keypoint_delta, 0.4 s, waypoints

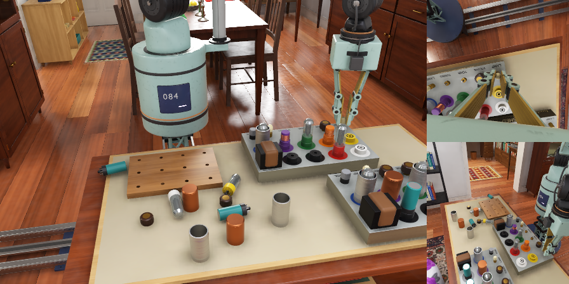R 381 523 996, 0 100 0, 98 0 -18, 15. Base. Camera 617, -2 52 86, 100 3 0

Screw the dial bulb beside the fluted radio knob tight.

R501500500513500515484500485 B500500500
